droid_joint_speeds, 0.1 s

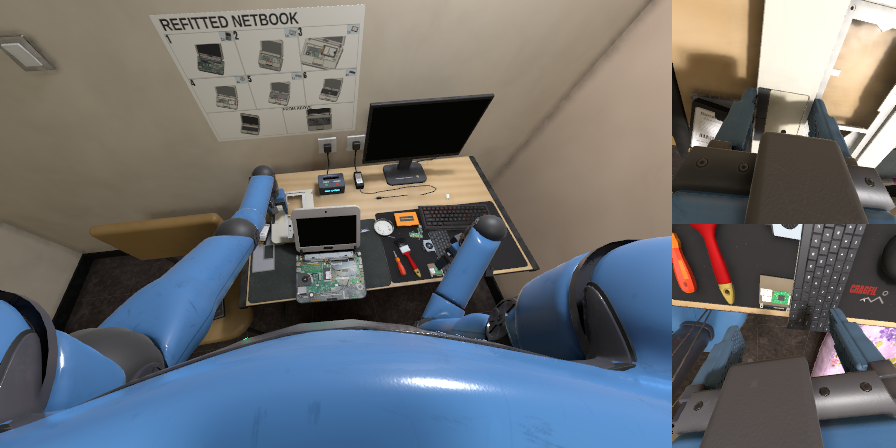R joints 38 -1 112 0 -112 -58, 348 -428 865, 0 0 -100, 34 -94 0, 94. L joints -1 43 32 0 -75 4, 650 200 787, 0 -1 -100, 5 -100 1, 58. Torso joints 705. Base. Head -5 60. Camera 97 -6 1614, 49 -4 -87, -8 -100 0

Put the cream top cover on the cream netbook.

[0.00, 0.00, -0.01, 0.00, 0.00, 0.00, 0.00, 0.26, -0.18, 0.61, -0.26, -0.31, -0.03, 0.57, 0.000, 0.000, 0.000, 0.00, 0.00, 0.00]
